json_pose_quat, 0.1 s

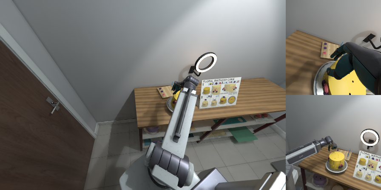R 449 -411 1068, 11 22 -97, 81 -58 -4, 36, tips 15 22 122, 24 73 123, 6 73 123, -8 31 78, -18 32 70. Base. Camera 25 131 1655, 62 -33 -71, -47 -88 0
{"arm": {"position": [0.449, -0.411, 1.068], "rotation": [0.074, -0.883, -0.453, -0.102], "gripper": 0.036, "thumb": [0.015, 0.022, 0.122], "index": [0.024, 0.073, 0.123], "middle": [0.006, 0.073, 0.123], "ring": [-0.008, 0.031, 0.078], "little": [-0.018, 0.032, 0.070]}, "base": [0.000, 0.000, 0.000]}

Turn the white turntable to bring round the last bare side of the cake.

{"arm": {"position": [0.469, -0.385, 1.039], "rotation": [0.057, -0.879, -0.473, 0.016], "ring": [-0.008, 0.031, 0.077]}}
